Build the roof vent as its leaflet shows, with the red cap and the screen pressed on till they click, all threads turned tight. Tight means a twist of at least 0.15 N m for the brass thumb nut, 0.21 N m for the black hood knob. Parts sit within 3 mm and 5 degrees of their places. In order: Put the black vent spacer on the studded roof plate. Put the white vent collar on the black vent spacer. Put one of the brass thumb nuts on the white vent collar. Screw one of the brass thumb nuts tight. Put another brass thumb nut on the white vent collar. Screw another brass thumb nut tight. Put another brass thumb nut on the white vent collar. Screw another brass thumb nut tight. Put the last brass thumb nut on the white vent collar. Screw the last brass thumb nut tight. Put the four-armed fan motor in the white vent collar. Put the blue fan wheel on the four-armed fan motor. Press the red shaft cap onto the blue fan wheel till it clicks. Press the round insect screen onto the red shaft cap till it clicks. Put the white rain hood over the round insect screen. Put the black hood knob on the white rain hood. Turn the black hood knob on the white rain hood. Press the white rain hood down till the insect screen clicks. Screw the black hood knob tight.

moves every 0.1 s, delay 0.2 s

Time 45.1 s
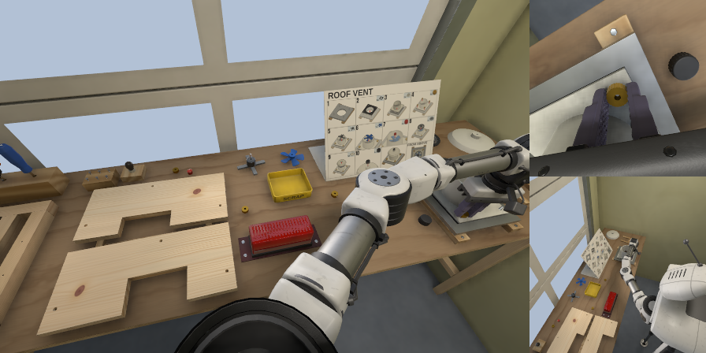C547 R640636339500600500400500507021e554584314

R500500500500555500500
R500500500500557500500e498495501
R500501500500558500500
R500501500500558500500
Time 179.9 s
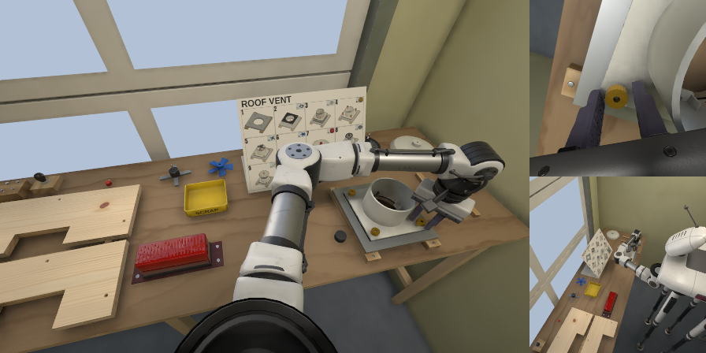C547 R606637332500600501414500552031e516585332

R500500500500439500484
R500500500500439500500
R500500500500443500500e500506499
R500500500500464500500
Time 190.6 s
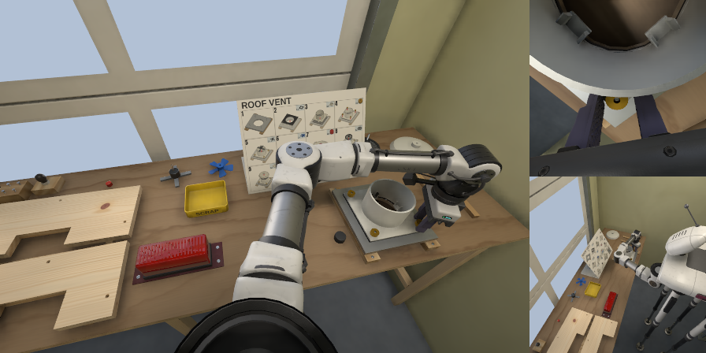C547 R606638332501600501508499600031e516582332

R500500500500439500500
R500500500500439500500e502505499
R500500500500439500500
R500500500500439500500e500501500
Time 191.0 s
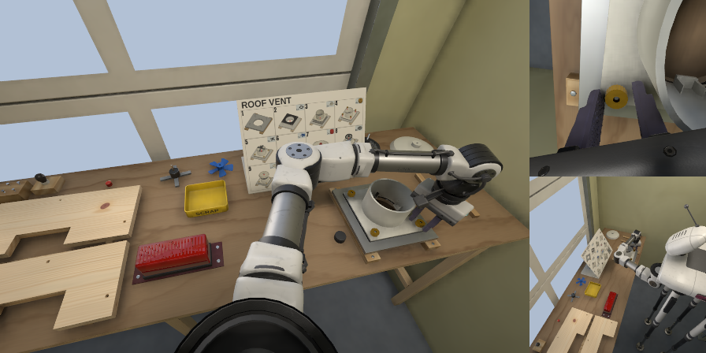C547 R606638332500600500427500569031e516584332

R500501500499439500500
R500500500499439500484
R501500499500439500500e500504499
R500500500500444500500
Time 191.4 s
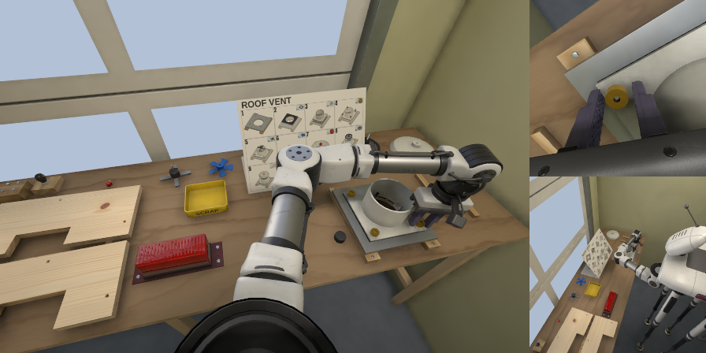C547 R606637332500600500401500487031e517586331

R500500500500464500500
R500501500500486500500
hold
hold
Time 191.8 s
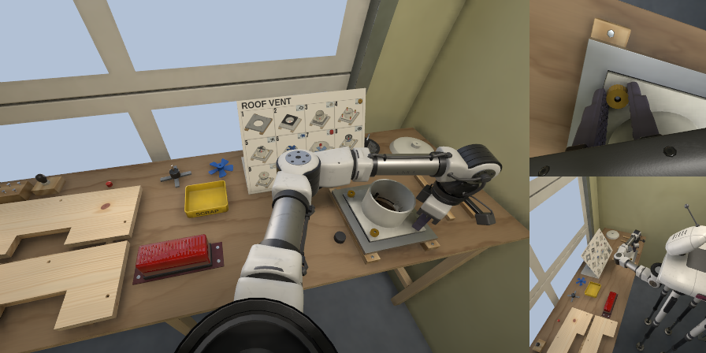C547 R606638332500600500429500429021e517588331

R500500500500500500492
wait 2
R500500500500524500500e499494501
R500500500500548500500
R500500500500558500500
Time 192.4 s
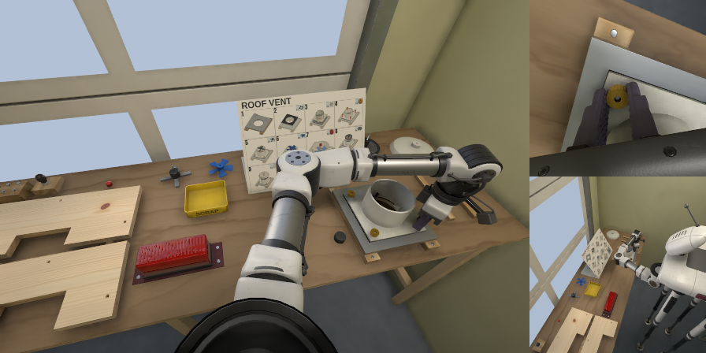C547 R606638332500600500421500438021e517587331

R500500500500558500500e498495501
R500500500500559500500
R500500500500559500500e499496500
R500500500500558500500
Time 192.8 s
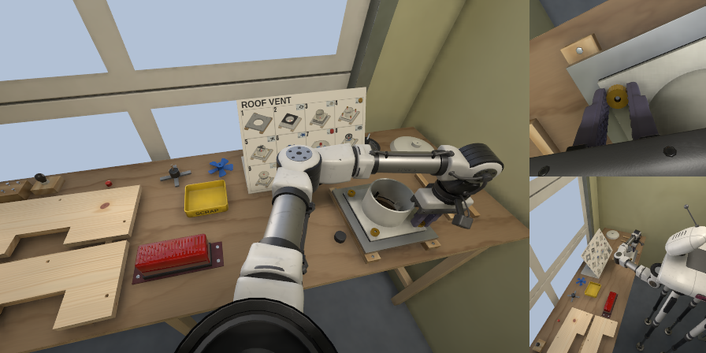C547 R606637332500600500402500518021e517584332

R500500500500558500500e498494501
R500500500500559500500
R500500501500559500500e498498500
R500500501500558500500
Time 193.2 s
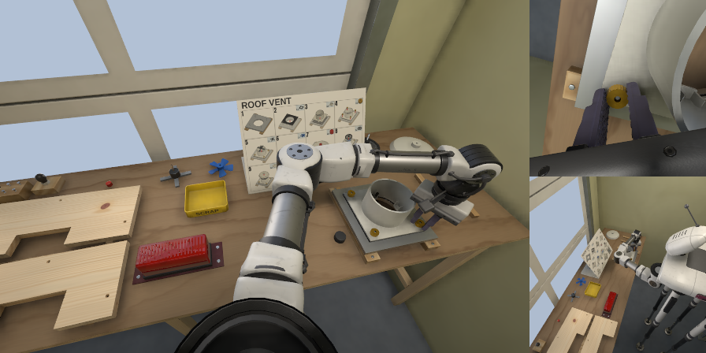C547 R607637332500600500459500591021e517582332

R499500501500558500500e497494501
R499500501500559500500
R499501501500559500500e500498500
R500501501501558500500
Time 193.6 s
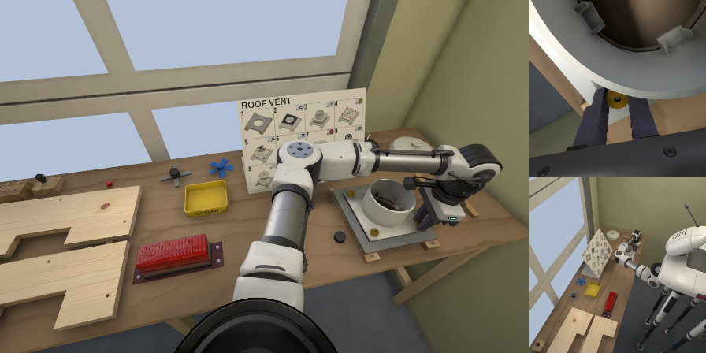C547 R607636332500600500532500595021e516581332

R500501501501558500500e500497500
R500501501500558500500
R500501501500559499500e498496501
R500501502500559499500
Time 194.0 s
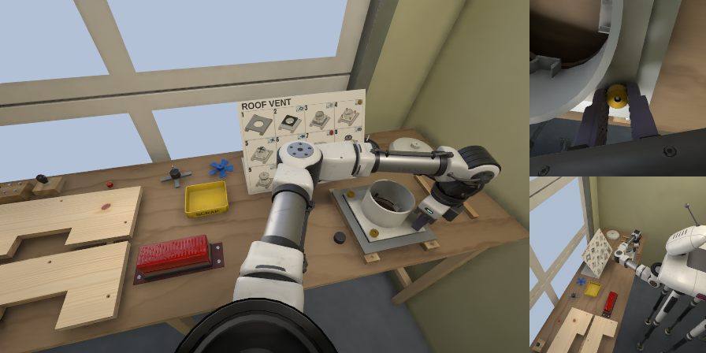C547 R607639332500600500592500538021e517582332

R500501502501556500509
R500501502501542499500e500499500
R500501502501528499500
R500501501500521500500
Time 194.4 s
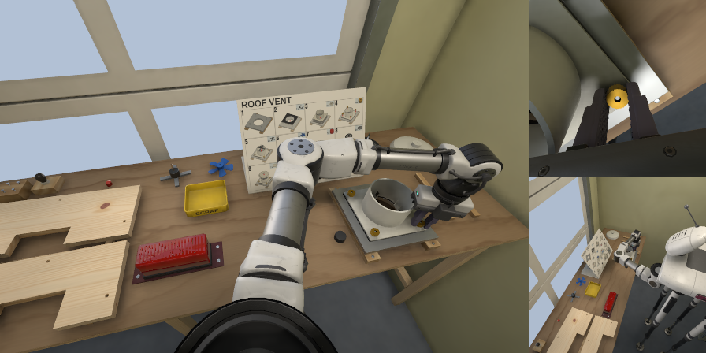C547 R606638332500600499593500463021e516581332

R500501501500519500500
R500501501500519500500
R500501501500514500510
R500500501500490500500e500498501
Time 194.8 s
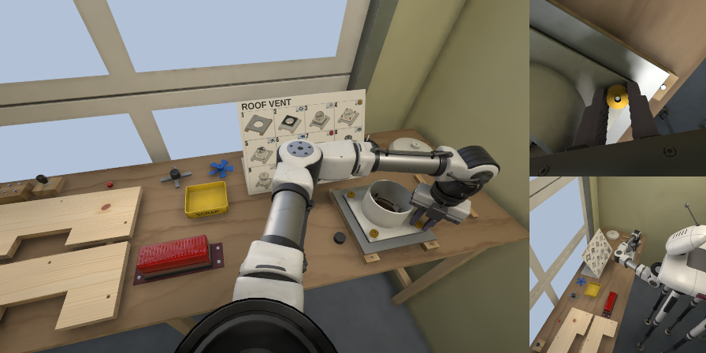C547 R606639332500600499578499437021e516582332

R500500500500463500500
R500499500500449500500
R501499500500446500500e500499499
R500501500500446500500
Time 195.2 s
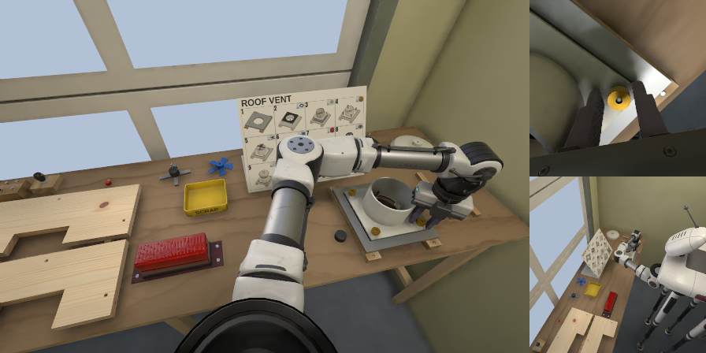C547 R606636332500600500596499473031e516579332

R500501500500446500500
R500502500500447500500e501503500
R500499500500447500500
R500499500500446500500e501501500
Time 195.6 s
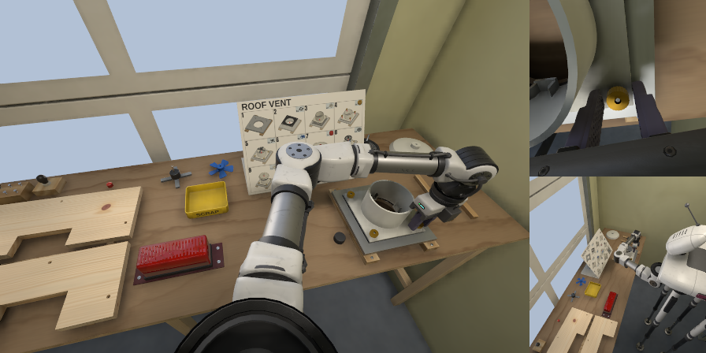C547 R606639332501600500587499549031e516583332

R500500500500446500500
R500500500500446500500e501500500
R500500500499447500500
R500499500499447500500e500500500
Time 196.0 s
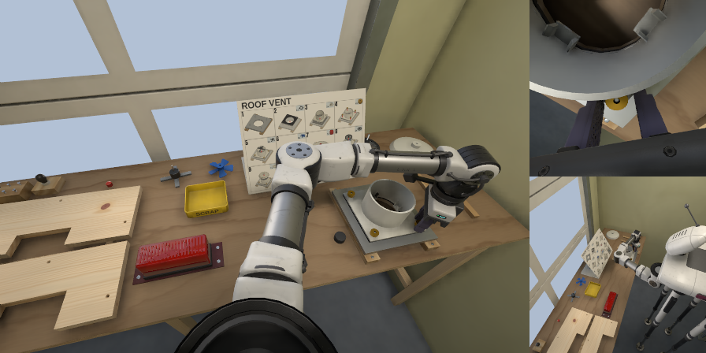C547 R606638332501600501527499596031e516583332

R500500500500446500483
R500500500500446500500
R500500500500450500500e499502500
R500500500500468500500
